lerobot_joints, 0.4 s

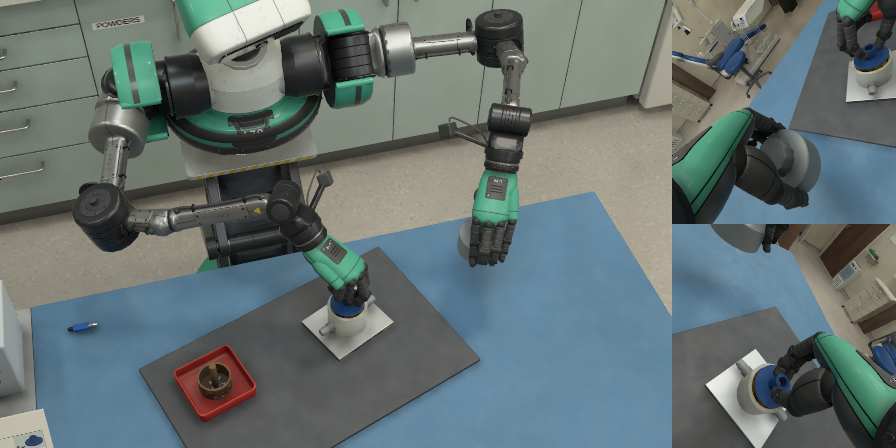R joints 93 20 -72 95 66 -71 27, 535 88 960, 2 2 -100, 69 72 2, 13, tips 15 33 124, 24 60 125, 6 62 125, -10 42 56, -22 42 51. L joints 142 81 -116 106 102 -64 -3, 519 337 1014, 0 -1 -100, -89 46 -1, 79, tips 15 1 125, 21 -97 127, 4 -89 126, -12 -92 122, -27 -93 108. Torso joints 188. Base. Camera 1546 -167 2294, -65 15 -74, 24 97 -1
{"right_j1.pos": 92.7, "right_j2.pos": 20.1, "right_j3.pos": -72.0, "right_j4.pos": 95.1, "right_j5.pos": 65.9, "right_j6.pos": -71.2, "right_j7.pos": 27.2, "right_grip.pos": 13, "right_thumb_x.pos": 15.2, "right_thumb_y.pos": 33.2, "right_thumb_z.pos": 124.4, "right_index_x.pos": 23.7, "right_index_y.pos": 59.9, "right_index_z.pos": 125.4, "right_middle_x.pos": 6.3, "right_middle_y.pos": 61.7, "right_middle_z.pos": 125.3, "right_ring_x.pos": -10.1, "right_ring_y.pos": 42.1, "right_ring_z.pos": 56.1, "right_little_x.pos": -22.0, "right_little_y.pos": 42.3, "right_little_z.pos": 50.9, "left_j1.pos": 141.8, "left_j2.pos": 81.2, "left_j3.pos": -116.3, "left_j4.pos": 105.9, "left_j5.pos": 102.0, "left_j6.pos": -64.2, "left_j7.pos": -3.0, "left_grip.pos": 83, "left_thumb_x.pos": 15.1, "left_thumb_y.pos": 1.4, "left_thumb_z.pos": 125.0, "left_index_x.pos": 20.8, "left_index_y.pos": -96.7, "left_index_z.pos": 126.9, "left_middle_x.pos": 3.6, "left_middle_y.pos": -89.1, "left_middle_z.pos": 125.8, "left_ring_x.pos": -12.4, "left_ring_y.pos": -92.0, "left_ring_z.pos": 121.8, "left_little_x.pos": -27.0, "left_little_y.pos": -92.6, "left_little_z.pos": 108.0, "t1.pos": 188.1, "forward.pos": 0.0, "left.pos": 0.0, "turn_left.pos": 0.0}

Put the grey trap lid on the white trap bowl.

{"right_j1.pos": 91.1, "right_j2.pos": 20.4, "right_j3.pos": -72.9, "right_j4.pos": 95.5, "right_j5.pos": 64.4, "right_j6.pos": -69.8, "right_j7.pos": 27.4, "right_grip.pos": 0, "right_thumb_x.pos": 17.2, "right_thumb_y.pos": 50.4, "right_thumb_z.pos": 118.3, "right_index_x.pos": 22.1, "right_index_y.pos": 50.6, "right_index_z.pos": 122.3, "right_middle_x.pos": 5.8, "right_middle_y.pos": 53.3, "right_middle_z.pos": 122.1, "right_ring_x.pos": -10.5, "right_ring_y.pos": 41.5, "right_ring_z.pos": 56.9, "right_little_x.pos": -21.7, "right_little_y.pos": 42.4, "right_little_z.pos": 50.8, "left_j1.pos": 141.8, "left_j2.pos": 81.2, "left_j3.pos": -116.3, "left_j4.pos": 105.9, "left_j5.pos": 102.0, "left_j6.pos": -64.3, "left_j7.pos": -2.9, "left_grip.pos": 67, "left_thumb_x.pos": 15.7, "left_thumb_y.pos": -16.7, "left_thumb_z.pos": 126.2, "left_index_x.pos": 20.1, "left_index_y.pos": -90.7, "left_index_z.pos": 127.6, "left_middle_x.pos": 4.9, "left_middle_y.pos": -82.2, "left_middle_z.pos": 125.2, "left_ring_x.pos": -12.4, "left_ring_y.pos": -92.2, "left_ring_z.pos": 121.8, "left_little_x.pos": -27.1, "left_little_y.pos": -93.3, "left_little_z.pos": 107.7, "t1.pos": 188.2, "forward.pos": 0.0, "left.pos": 0.0, "turn_left.pos": 0.0}
